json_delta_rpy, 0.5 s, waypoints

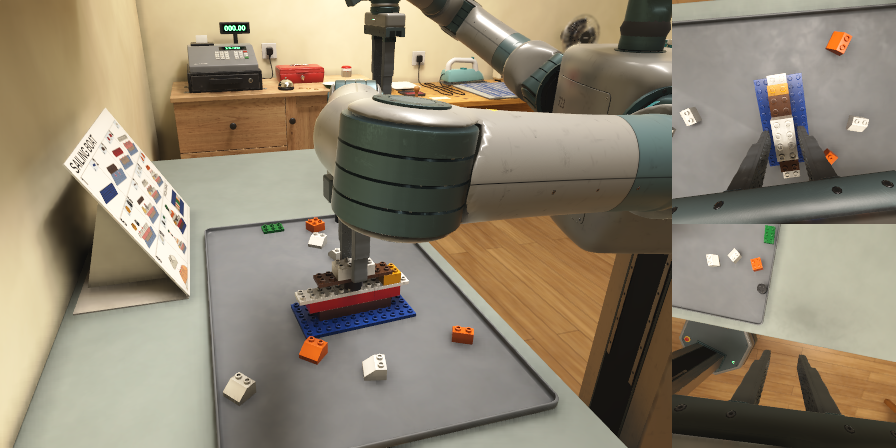R 422 -399 1091, 0 0 -100, 35 -94 0, 43. L 485 105 893, 0 0 -100, -36 93 0, 43. Camera 487 804 1295, 3 -91 -42, -100 -4 0

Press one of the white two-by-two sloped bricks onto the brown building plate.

{"right": {"position": {"x": -1.2, "y": 0.1, "z": 0.9}, "rotation": {"roll": -0.1, "pitch": 0.1, "yaw": -0.1}}, "left": {"position": {"x": -3.0, "y": 11.9, "z": 33.9}, "rotation": {"roll": -0.3, "pitch": 0.0, "yaw": 0.0}}}
